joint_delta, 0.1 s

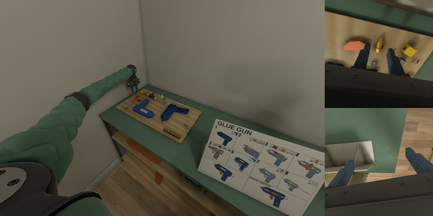R joints 102 81 -89 110 -84 100 -150, 646 -560 1167, 0 0 -100, 0 -100 0, 110. L joints 64 45 -59 55 69 -90 80, 948 592 867, -1 -1 -100, 96 -26 -1, 37. Torso joints 710. Base. Head 20 40. Camera 144 28 1478, 71 26 -65, 34 -94 0

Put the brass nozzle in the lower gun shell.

R500501500501500500500500 L502498501493497503503500 B500500500
